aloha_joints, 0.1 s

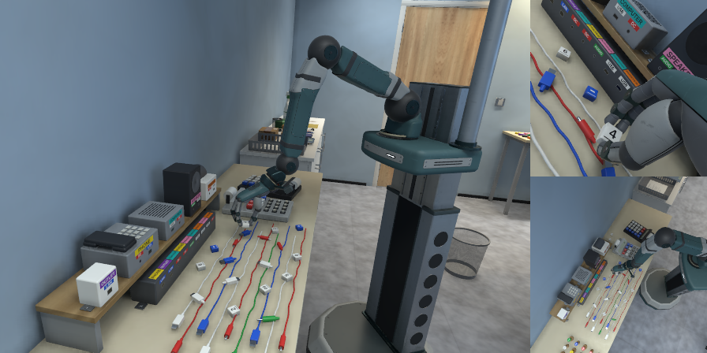R joints 2 57 114 -35 5, 597 2 875, 13 5 -99, 99 -10 12, 19, tips 15 28 124, 24 61 125, 7 62 125. Torso joints 776. Base. Camera 846 963 1373, -29 -90 -32, -96 29 5
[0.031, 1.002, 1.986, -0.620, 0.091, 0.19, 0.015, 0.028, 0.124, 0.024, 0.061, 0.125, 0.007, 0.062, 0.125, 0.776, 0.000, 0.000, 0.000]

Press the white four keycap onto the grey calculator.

[0.135, 0.988, 2.102, -0.739, 0.088, 0.04, 0.016, 0.038, 0.121, 0.023, 0.057, 0.124, 0.006, 0.058, 0.123, 0.776, 0.000, 0.000, 0.000]
